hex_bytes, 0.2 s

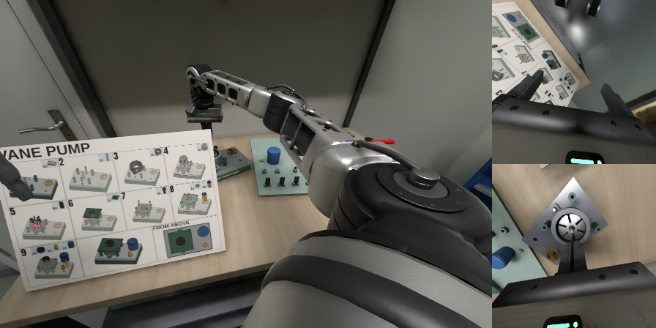R -135 300 565, 0 100 0, -100 0 -2, 3. L -309 148 104, 0 100 0, -62 0 -79, 110. Base. Head -52 36. Camera 437, 0 59 81, 100 0 0

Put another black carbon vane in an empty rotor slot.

7FD804847800800800FFF800800800800800800000800800800800800
